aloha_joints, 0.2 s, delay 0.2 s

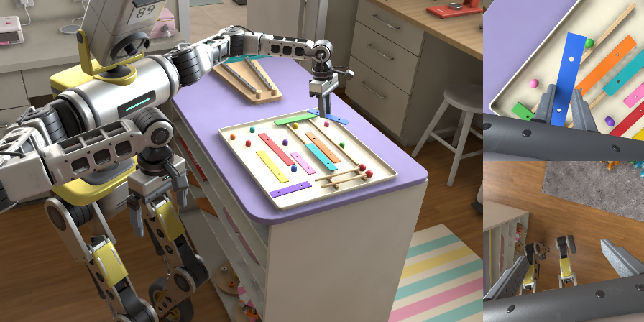R joints 111 49 -91 118 -71 97 -111, 363 -175 1018, 0 0 -100, 0 -100 0, 110. L joints 113 108 -111 83 -94 81 -21, 277 646 870, 18 1 -98, 5 -100 0, 25. Torso joints 358. Base. Camera 979 -707 1719, -50 65 -58, 78 62 2
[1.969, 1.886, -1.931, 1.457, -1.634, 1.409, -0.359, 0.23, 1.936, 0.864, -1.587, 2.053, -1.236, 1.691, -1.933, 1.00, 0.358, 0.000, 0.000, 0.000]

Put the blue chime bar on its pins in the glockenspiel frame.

[1.946, 2.172, -1.753, 1.518, -1.741, 1.522, -0.294, 0.00, 1.937, 0.864, -1.587, 2.053, -1.236, 1.691, -1.933, 1.00, 0.358, 0.000, 0.000, 0.000]
